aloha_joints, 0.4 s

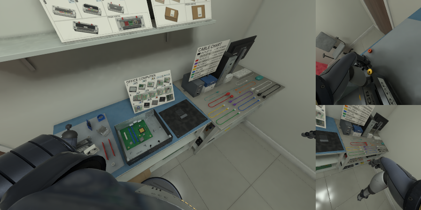R joints 82 101 -73 129 -101 64 -148, 409 -409 434, 0 0 -100, 100 0 0, 96, tips 15 -12 123, 21 106 124, 4 106 125, -13 107 122, -28 104 102. L joints -21 18 47 83 -9 -86 97, 98 651 35, 0 0 -100, 78 -63 0, 25, tips 15 -27 124, 24 -67 126, 6 -67 126, -10 -40 66, -22 -39 60. Torso joints 880. Base. Camera 122 28 788, 60 24 -76, 37 -93 0
[-0.371, 0.318, 0.828, 1.457, -0.160, -1.502, 1.695, 0.26, 0.015, -0.027, 0.124, 0.024, -0.067, 0.126, 0.006, -0.067, 0.126, -0.010, -0.040, 0.066, -0.022, -0.039, 0.060, 1.437, 1.771, -1.276, 2.252, -1.769, 1.116, -2.592, 1.00, 0.015, -0.012, 0.123, 0.021, 0.106, 0.124, 0.004, 0.106, 0.125, -0.013, 0.107, 0.122, -0.028, 0.104, 0.102, 0.880, 0.000, 0.000, 0.000]

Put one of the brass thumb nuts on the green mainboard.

[-0.371, 0.318, 0.829, 1.457, -0.160, -1.502, 1.695, 0.07, 0.016, -0.040, 0.121, 0.023, -0.056, 0.124, 0.006, -0.057, 0.123, -0.010, -0.040, 0.066, -0.021, -0.040, 0.059, 1.437, 1.771, -1.276, 2.253, -1.769, 1.116, -2.591, 1.00, 0.015, -0.012, 0.123, 0.021, 0.106, 0.124, 0.004, 0.106, 0.125, -0.013, 0.107, 0.122, -0.028, 0.104, 0.102, 0.880, 0.000, 0.000, 0.000]
